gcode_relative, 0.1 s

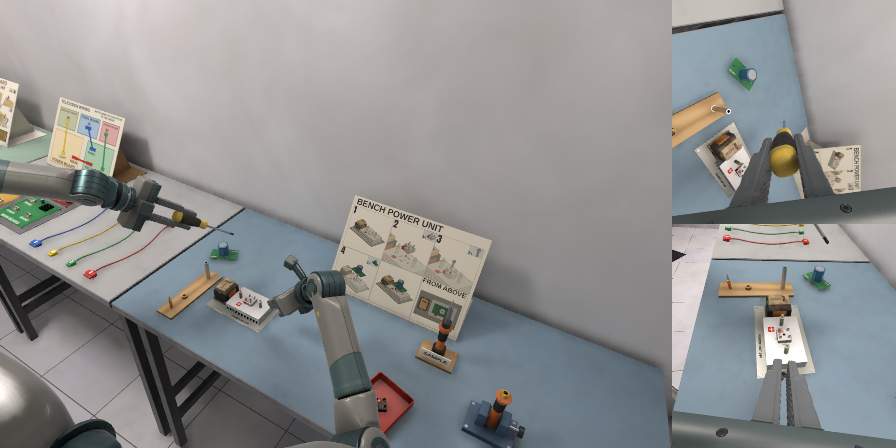R 668 -66 107, 23 67 -71, 94 -33 -1, 8. L 701 225 259, 68 -39 -62, 62 -16 77, 29. Base. Camera -15 -508 938, 76 31 -58, 41 -91 5

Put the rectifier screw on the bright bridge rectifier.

T1 G91 G1 X5.0 Y20.3 Z-1.5 A-0.1 B-0.1 C2.7 S0.3
T2 G91 G1 X0.0 Y0.4 Z-0.1 A0.0 B0.0 C0.0 S18.6
